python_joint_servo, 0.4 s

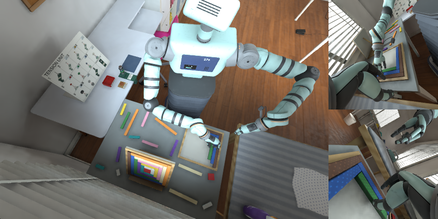R joints 57 13 -63 86 40 -45 15, 480 160 36, 38 20 -90, 22 93 30, 19, tips 13 17 104, 13 62 106, 5 36 62. L joints 26 87 -26 122 118 -60 -16, 397 279 132, 1 0 -100, -42 91 0, 19, tips 12 -17 105, 13 -61 106, 5 -37 62. Torso joints 243. Base. Camera 667 -115 940, -40 -5 -91, -12 99 0
right.servo_j([0.991, 0.236, -1.097, 1.494, 0.701, -0.786, 0.265])
right.gripper.move(0.019)
right.move_thumb(0.013, 0.017, 0.104)
right.move_index(0.013, 0.062, 0.106)
right.move_middle(0.005, 0.036, 0.062)
left.servo_j([0.449, 1.516, -0.446, 2.122, 2.056, -1.044, -0.273])
left.gripper.move(0.019)
left.move_thumb(0.012, -0.017, 0.105)
left.move_index(0.013, -0.061, 0.106)
left.move_middle(0.005, -0.037, 0.062)
torso.move(0.243)
base.move(0.000, 0.000, 0.000)

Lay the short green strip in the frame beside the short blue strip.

right.servo_j([1.004, 0.416, -1.066, 1.726, 0.856, -0.906, 0.300])
right.move_thumb(0.013, 0.018, 0.104)
right.move_middle(0.005, 0.037, 0.062)
left.servo_j([0.450, 1.516, -0.447, 2.123, 2.054, -1.044, -0.271])
left.move_thumb(0.013, -0.017, 0.105)
